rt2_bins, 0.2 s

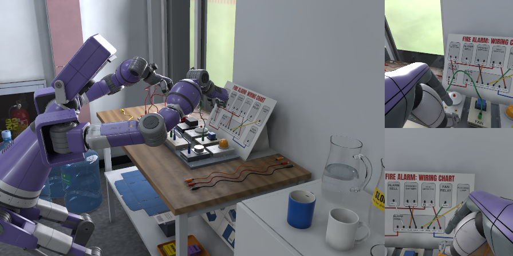R 730 -92 1052, 12 51 -85, 98 -18 3, 6, tips 15 32 124, 16 62 126, 6 43 74, -10 40 66. L 592 87 1051, 35 -38 -86, -77 -64 -3, 6, tips 15 -32 124, 15 -63 126, 6 -44 74, -10 -40 66. Base. Camera 49 -1506 1552, 35 87 -36, 93 -37 1

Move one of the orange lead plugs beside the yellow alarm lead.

0 128 128 128 128 128 128 239 128 128 128 128 128 128 128 128 128 128 128 128 128 128 128 128 128 128 237 128 128 128 128 128 128 128 128 128 128 128 128 144 109 108
